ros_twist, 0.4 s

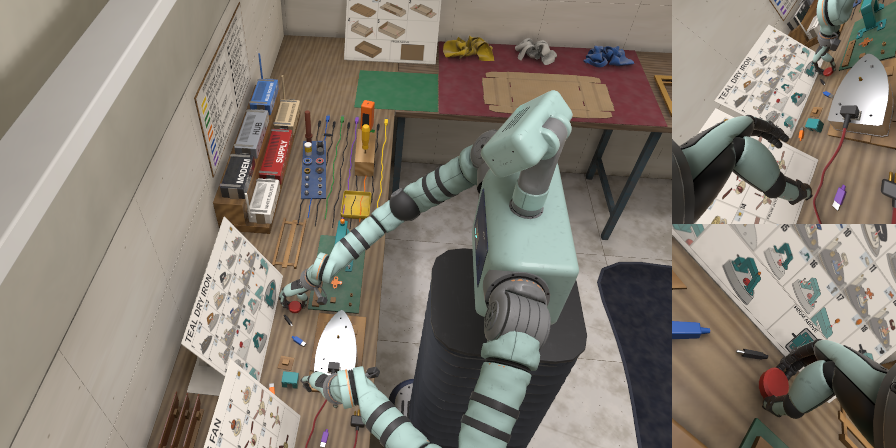R 541 -103 18, 0 0 -100, 100 2 0, 30, tips 12 16 104, 20 60 105, 5 58 105. L 399 260 193, 0 0 -100, -87 50 0, 60, tips 12 -3 104, 20 -76 105, 6 -76 105. Base. Camera 274 881 1487, 9 -67 -74, -99 -12 -1

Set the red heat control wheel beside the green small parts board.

right_twist: {linear: {x: 0.001, y: -0.001, z: -0.013}, angular: {x: 0.00, y: 0.00, z: 0.00}}
right_gripper: {position: 0.015}
right_thumb: {thumb_x: 0.003, thumb_y: 0.001, thumb_z: 0.000}
right_index: {index_x: 0.000, index_y: 0.000, index_z: 0.000}
right_middle: {middle_x: 0.000, middle_y: 0.000, middle_z: 0.000}
left_twist: {linear: {x: 0.000, y: 0.000, z: 0.000}, angular: {x: 0.00, y: 0.00, z: 0.00}}
left_gripper: {position: 0.060}
left_thumb: {thumb_x: 0.000, thumb_y: 0.000, thumb_z: 0.000}
left_index: {index_x: 0.000, index_y: 0.000, index_z: 0.000}
left_middle: {middle_x: 0.000, middle_y: 0.000, middle_z: 0.000}
cmd_vel: {linear: {x: 0.000, y: 0.000}, angular: {z: 0.000}}
